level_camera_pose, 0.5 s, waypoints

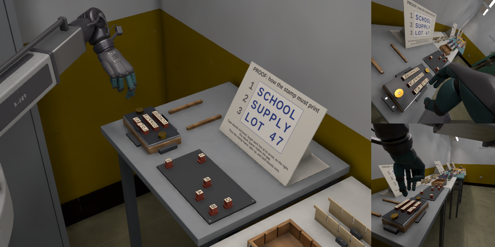R -216 813 1388, -1 100 0, 70 1 -72, 33, tips 15 24 122, 23 71 123, 6 72 123, -8 31 78, -18 32 70. Base. Camera 963, -2 56 83, 100 4 0
R446703597499600500570501428033t500500500i500500500m500500500r500500500l500500500 B500500500

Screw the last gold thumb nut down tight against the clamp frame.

done
